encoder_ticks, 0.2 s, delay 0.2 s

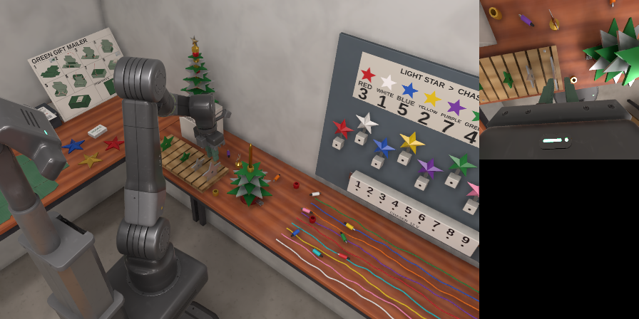R joints -21 28 99 -6 50 -143, 495 75 136, 8 -6 -100, -23 -97 4, 20. Torso joints 427. Base. Camera -365 -581 1112, 62 39 -68, 53 -85 0
1813,2367,3173,1977,2618,426,20,427,0,0,2048

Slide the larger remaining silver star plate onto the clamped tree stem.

1823,2411,3138,2045,2644,331,20,427,0,0,2048
